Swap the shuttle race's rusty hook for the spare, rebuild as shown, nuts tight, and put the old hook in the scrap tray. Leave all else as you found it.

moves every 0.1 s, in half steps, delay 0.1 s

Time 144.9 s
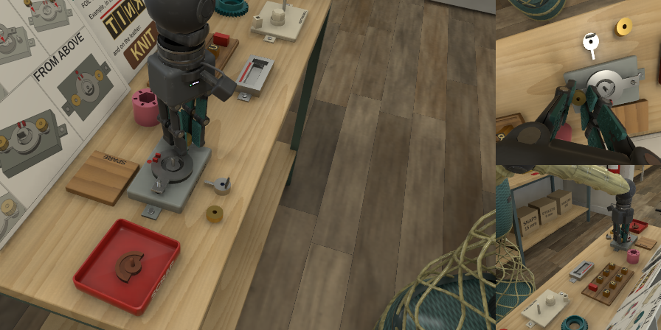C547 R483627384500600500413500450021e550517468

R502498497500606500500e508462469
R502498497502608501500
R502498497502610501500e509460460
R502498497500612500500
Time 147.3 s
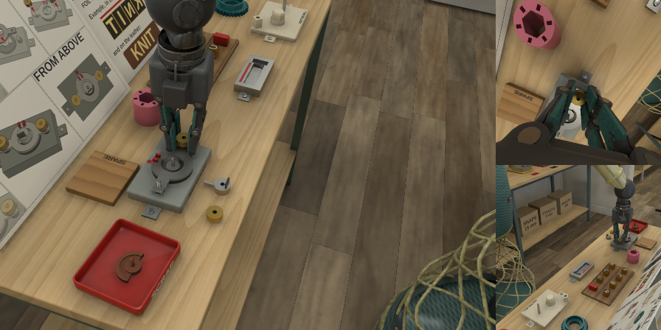C547 R483627384500600500599500486021e564484408

R501496498500558500500
R501496498501528498500
hold
R501496498500506500500
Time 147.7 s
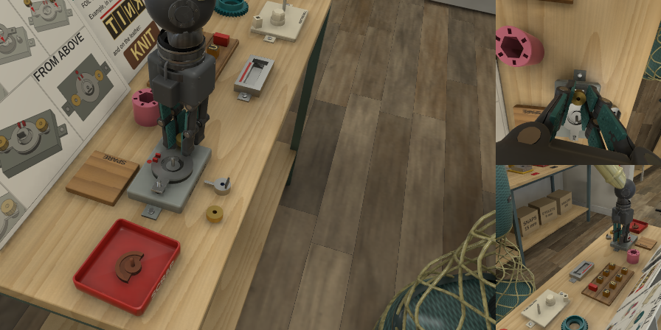C547 R483627384500600500587500451021e566484401

hold
hold
R501496498502536501500
R501496498502568501500e512502449
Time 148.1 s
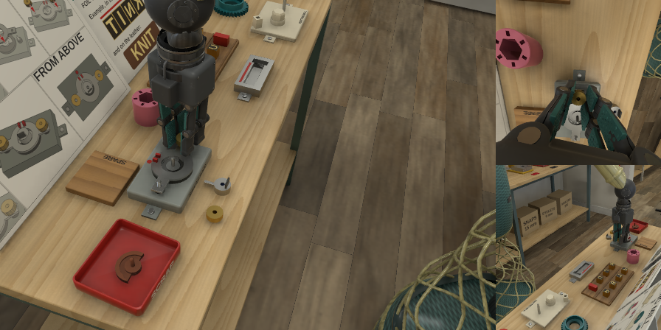C547 R483627384500600500582500442021e566484398

R501496498502582501500
R501496498502580501500
R501496498503554500500
R501498498501522498514
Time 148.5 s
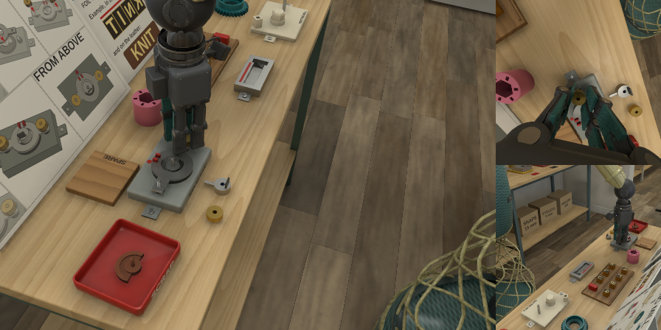C547 R483627384500600500542500409021e569485387

R501498498500508500500
hold
hold
hold
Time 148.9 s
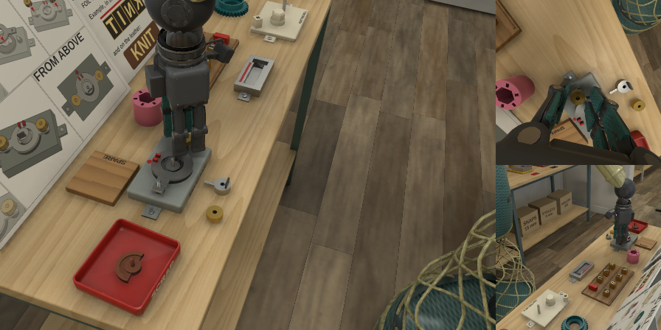C547 R483627383500600500539500408035e569485386

hold
hold
hold
R500500500
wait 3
